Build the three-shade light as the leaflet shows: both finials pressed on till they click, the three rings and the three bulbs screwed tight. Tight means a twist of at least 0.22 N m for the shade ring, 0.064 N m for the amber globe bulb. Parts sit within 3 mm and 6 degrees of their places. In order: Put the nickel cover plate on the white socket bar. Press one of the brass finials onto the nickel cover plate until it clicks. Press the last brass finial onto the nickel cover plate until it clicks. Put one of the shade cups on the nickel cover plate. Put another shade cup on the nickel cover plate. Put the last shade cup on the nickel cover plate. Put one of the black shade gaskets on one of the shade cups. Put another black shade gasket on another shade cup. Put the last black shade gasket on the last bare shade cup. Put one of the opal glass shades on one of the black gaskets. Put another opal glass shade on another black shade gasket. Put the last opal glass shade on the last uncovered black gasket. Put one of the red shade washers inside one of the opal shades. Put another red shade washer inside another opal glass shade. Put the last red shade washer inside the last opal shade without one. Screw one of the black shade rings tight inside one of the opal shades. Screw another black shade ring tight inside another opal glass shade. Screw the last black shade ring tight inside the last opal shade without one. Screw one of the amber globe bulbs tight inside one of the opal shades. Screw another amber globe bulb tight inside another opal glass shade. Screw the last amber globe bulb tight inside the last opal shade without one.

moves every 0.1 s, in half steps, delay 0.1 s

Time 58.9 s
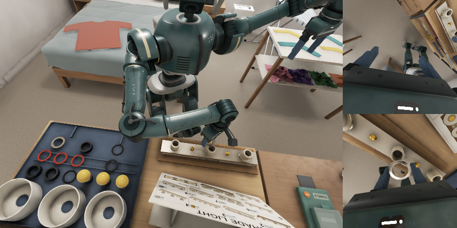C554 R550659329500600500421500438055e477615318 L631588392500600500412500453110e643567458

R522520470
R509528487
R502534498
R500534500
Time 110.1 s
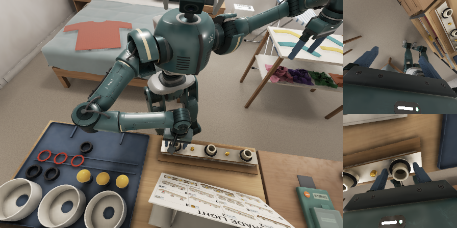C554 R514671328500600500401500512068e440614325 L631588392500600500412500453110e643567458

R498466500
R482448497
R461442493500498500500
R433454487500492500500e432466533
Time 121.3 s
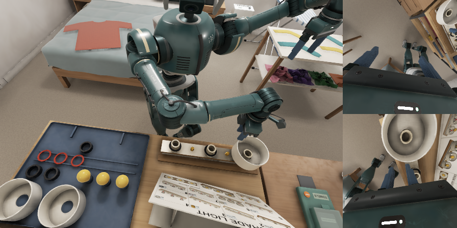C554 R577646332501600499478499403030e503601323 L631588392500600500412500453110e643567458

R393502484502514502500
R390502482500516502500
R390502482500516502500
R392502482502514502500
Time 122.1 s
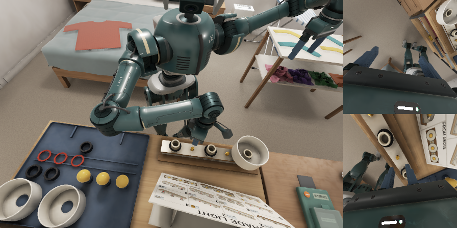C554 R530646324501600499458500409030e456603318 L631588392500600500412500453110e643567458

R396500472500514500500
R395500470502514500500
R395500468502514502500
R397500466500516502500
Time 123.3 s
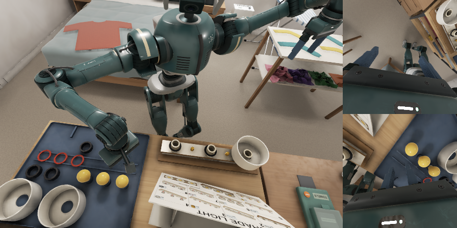C554 R464646300500600500430500428030e408601349 L631588392500600500412500453110e643567458

R406500447500514500500
R406502449500512500500
R406504449498510502500
R406514449498506502500
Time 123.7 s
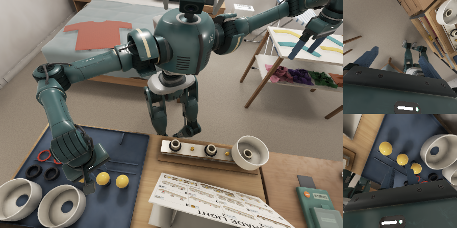C554 R444646289501600500423501436030e406600353 L631588392500600500412500453110e643567458

R414528450
R439546464
R466558480
R487552491
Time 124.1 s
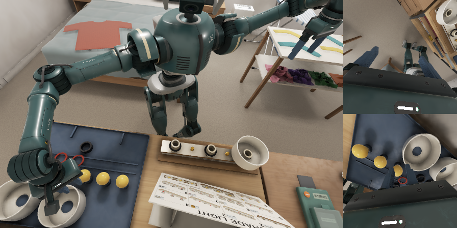C554 R426652279500600500422500438030e407601351 L631588392500600500412500453110e643567458

R498536496
R502518500
hold
hold
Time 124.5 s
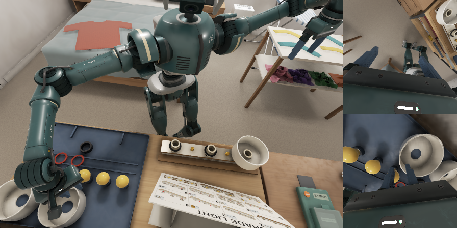C554 R425660278500600500422500438030e407602351 L631588392500600500412500453110e643567458

R500500500
hold
hold
R500516500
R498534500
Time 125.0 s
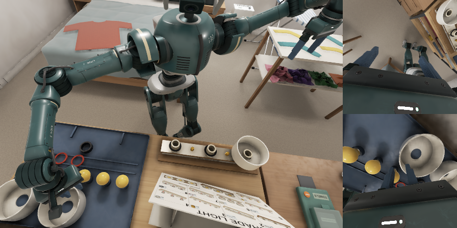C554 R425661278500600500422500438030e407601351 L631588392500600500412500453110e643567458

R498548500
R500550498
R500542500
R500528500
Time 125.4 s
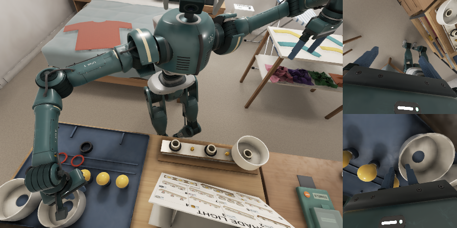C554 R424671278500600500422500438030e408603350 L631588392500600500412500453110e643567458

R500514500
hold
hold
hold
R500500500500502500470
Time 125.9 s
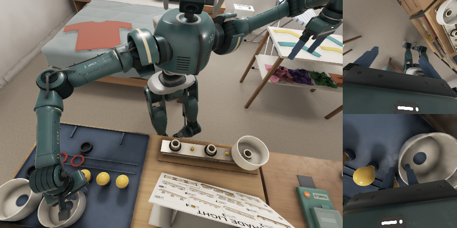C554 R424673278500600500422500438030e408603350 L631588392500600500412500453110e643567458

hold
R500500500500500500500
hold
hold
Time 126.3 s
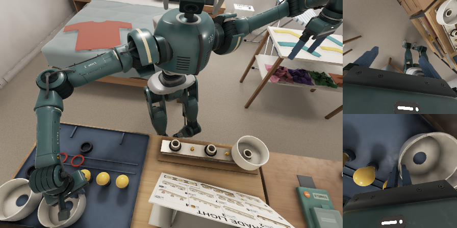C554 R424673278500600500421500438007e408603350 L631588392500600500412500453110e643567458

hold
hold
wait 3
R500482500
R500462500
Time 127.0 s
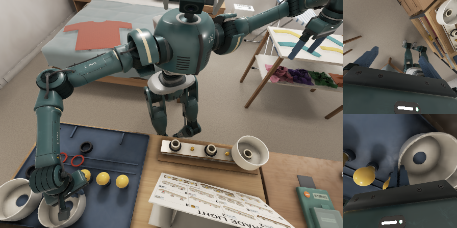C554 R424673278500600500421500438004e408603350 L631588392500600500412500453110e643567458

R500434498
R504414502
R515404511
R530410524
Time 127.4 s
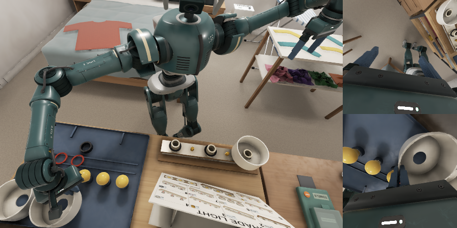C554 R426656279500600500421500438004e407601352 L631588392500600500412500453110e643567457

R553436542
R574464557
R585484566
R589494568
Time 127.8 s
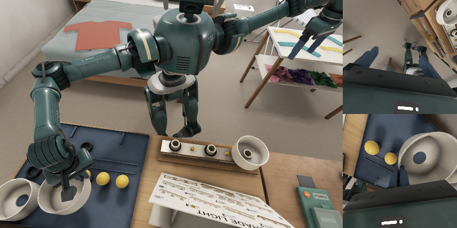C554 R438647288500600500421500438004e405599355 L631588392500600500412500453110e643567457

R589500568
R589500568
R591500567
R591500565
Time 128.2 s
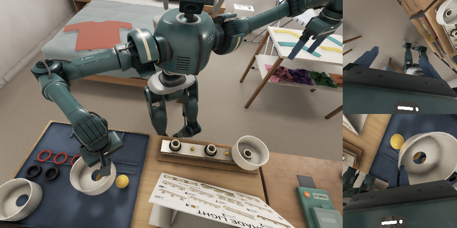C554 R459647304500600500421500438004e404599355 L631588392500600500412500453110e643567457

R593500561
R596500557
R598498555e542514441
R600498551e553514434
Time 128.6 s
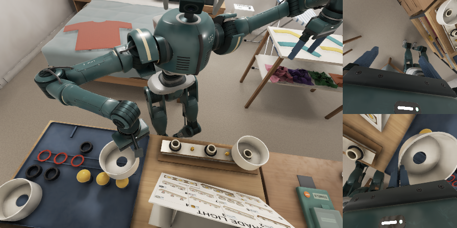C554 R476647315500600500421500438004e408601349 L631587392500600500412500453110e643567457

R602498545e571514427
R603500540498500502500
R603498534
R605498530
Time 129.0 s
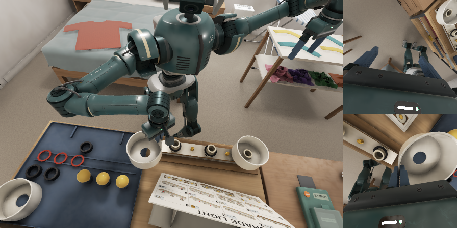C554 R498647325500600500421500438004e422605334 L631588392500600500412500453110e643567457

R606498526
R608498522
R609498516498498500500e613490460
R609498512e610476470
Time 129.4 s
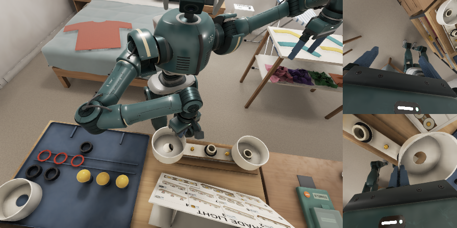C554 R521647330500600501421500438004e446608321 L631588392500600500412500453110e643567457

R609498508498500500500e611478480
R609498508
R609500508
R607502508
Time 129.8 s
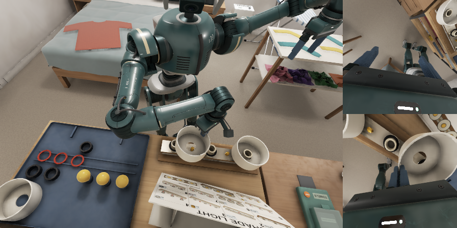C554 R545647332500600501422500438004e470604316 L631588392500600500412500453110e643567458

R597504507
R579508506
R552512502
R530514500
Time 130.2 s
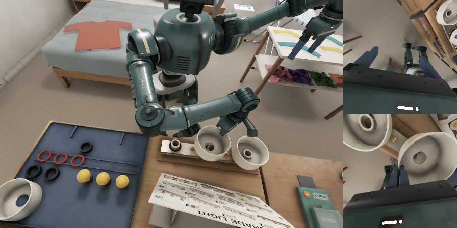C554 R565649334500600501421500438004e492605319 L631588392500600500412500453110e643567458

R512510499498500500500
hold
R500498498
hold
